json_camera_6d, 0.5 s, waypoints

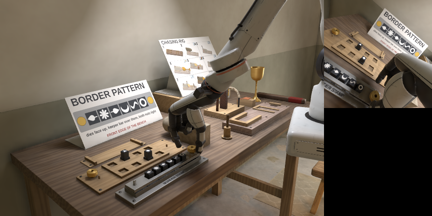R 75 116 849, 4 96 29, -72 -17 67, 34, tips 12 24 177, 22 97 178, 9 61 105, -14 57 93, -30 55 85. Base. Camera 413, -3 -96 -29
{"arm": {"position": [0.075, 0.116, 0.849], "rotation": [-0.694, 0.235, -0.680, -0.718, -0.171, 0.674], "gripper": 0.034, "thumb": [0.012, 0.024, 0.177], "index": [0.022, 0.097, 0.178], "middle": [0.009, 0.061, 0.105], "ring": [-0.014, 0.057, 0.093], "little": [-0.030, 0.055, 0.085]}, "base": [0.000, 0.000, 0.000]}

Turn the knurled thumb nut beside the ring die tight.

{"arm": {"position": [0.110, 0.121, 0.823], "rotation": [-0.696, 0.227, -0.681, -0.718, -0.184, 0.672], "gripper": 0.022, "thumb": [0.022, 0.036, 0.177], "index": [0.021, 0.097, 0.178], "middle": [0.008, 0.062, 0.105], "ring": [-0.014, 0.057, 0.093], "little": [-0.030, 0.055, 0.085]}, "base": [0.000, 0.000, 0.000]}
